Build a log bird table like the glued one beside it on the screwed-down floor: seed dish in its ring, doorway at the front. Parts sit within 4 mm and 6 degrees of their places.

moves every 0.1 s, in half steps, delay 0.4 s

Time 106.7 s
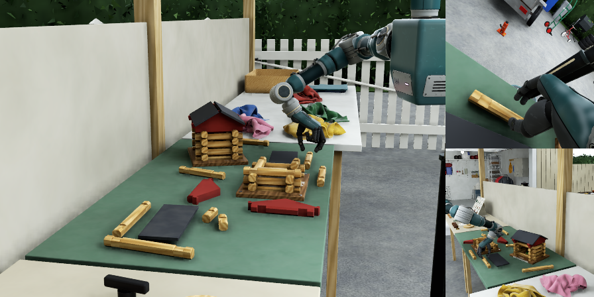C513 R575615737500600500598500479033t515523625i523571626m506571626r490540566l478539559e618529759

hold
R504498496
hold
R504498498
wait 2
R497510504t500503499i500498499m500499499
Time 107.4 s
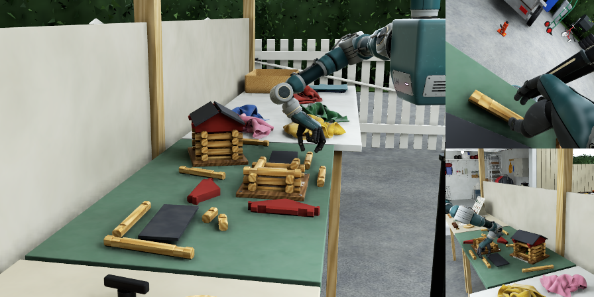C513 R575615737500600500598500479033t515523625i523571626m506571626r490540566l478539559e618529759

R494520505500498500500t500510498i500495499m500496499r500500499l501500499
R492530506t500503500i500499500m500499500r500501500l501500500
R494534505500498500500t500507498i500497499m500497499r500500499l500500499
R499532503501498502500t500497501i500499501m500499501r500500501l500500501
R502526499t500503500i500498500m500498500r500500499l500501500
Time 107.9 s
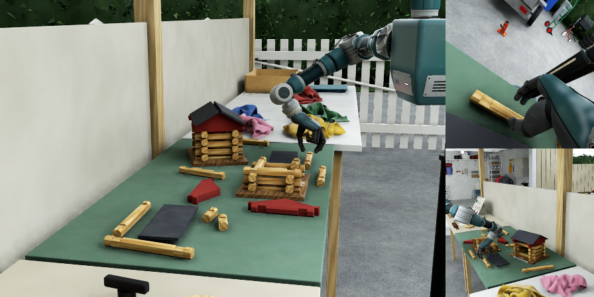C513 R574617738500600500598500479027t515527624i523569625m506569625r490540566l479539559e617530759

R502514499t501509498i500496499m500495499r500500497l500501498
Rt500497500i500501500m501500500r500500501l500500501
Rr500500502l500500501
Rt499494501m500502501r500500502
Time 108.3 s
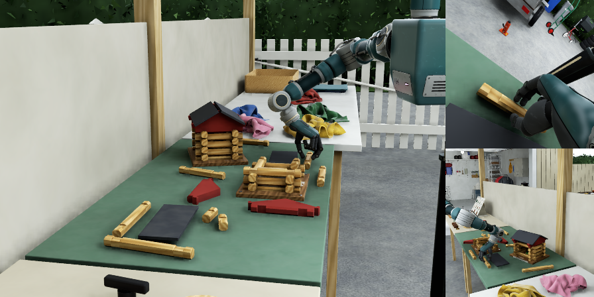C513 R573624739500600500598500481023t515529624i523567625m506567625r490540566l479539559e615535758

Rt500500501i500498500m500498500l501500500
Rt500504500i500495500m500495500
Rt500505500m500495500
Rt500505500i500495500m500495500
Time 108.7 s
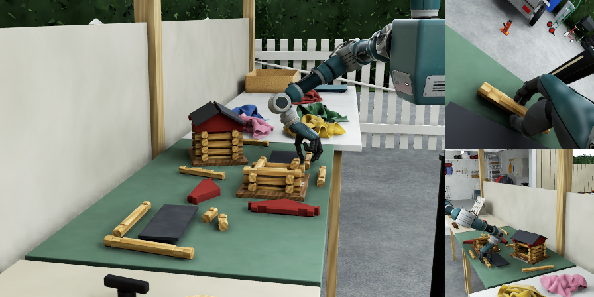C513 R573624739500600500598500481026t515527624i523568625m507567625r490540566l478539559e615535758

Rt500501500i500499500m500499500
Rt501509498i500496499m499496498r500500499l500500499
Rt502516494i499493497m499493496r500500497l500500497
Rt502521493i499491497m499491496
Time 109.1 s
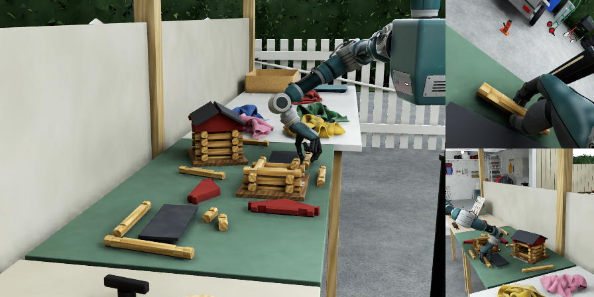C513 R573624739500600500598500481019t515529625i524563626m507563626r490540566l479539559e615535758

Rt502519493r500500497l501500497
Rt501519494i498490497m500490496r500500497
R503496496r500500497l501501498
R503482496r500500497l500500498
R499464494500502500500
